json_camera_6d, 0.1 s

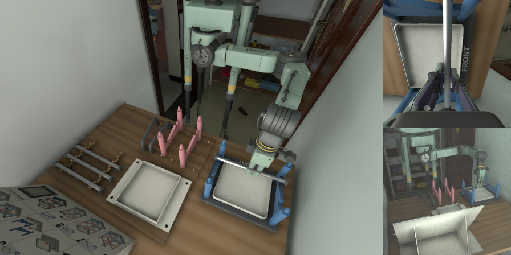R 213 145 606, 0 66 75, 40 -69 60, 14. Base. Camera 643, 0 -66 -75
{"arm": {"position": [0.213, 0.145, 0.606], "rotation": [-0.917, -0.298, 0.264, 0.399, -0.691, 0.603], "gripper": 0.014}, "base": [0.000, 0.000, 0.000]}

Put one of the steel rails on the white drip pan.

{"arm": {"position": [0.213, 0.146, 0.606], "rotation": [-0.917, -0.299, 0.264, 0.398, -0.691, 0.604], "gripper": 0.000}, "base": [0.000, 0.000, 0.000]}
